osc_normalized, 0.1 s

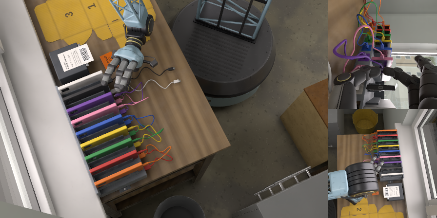R 674 -224 831, 99 14 -4, 4 -3 100, 4, tips 0 -16 159, 30 95 176, 0 11 161, -30 94 176. Camera 1074 107 2052, -31 -13 -94, -38 92 0

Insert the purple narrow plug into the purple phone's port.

[0.006, -0.002, 0.000, 0.000, 0.000, 0.000, 1.00, 0.000, 0.000, 0.000, 0.000, 0.000, 0.000, 0.000, 0.000, 0.000, 0.000, 0.000, 0.000]
